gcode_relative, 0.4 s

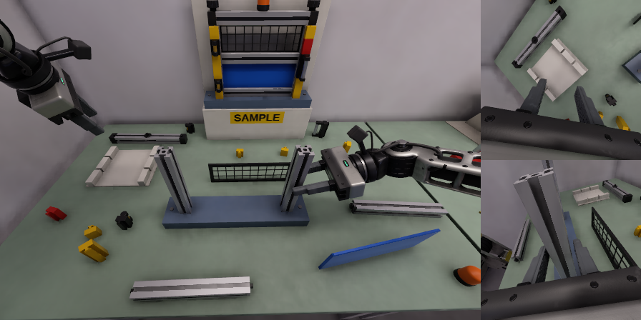R 386 -128 144, -2 94 -34, 100 2 0, 41. L 486 339 244, 40 0 -92, -78 -53 -34, 48. Base. Head 0 45. Camera 121 0 479, 71 0 -71, 0 -100 0

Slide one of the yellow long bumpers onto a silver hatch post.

T1 G91 G1 X7.3 Y-49.4 Z20.4 A-3.7 B-3.3 C-0.4 S40.9
T2 G91 G1 X-39.8 Y3.1 Z-30.3 A-8.3 B10.9 C18.4 S47.9
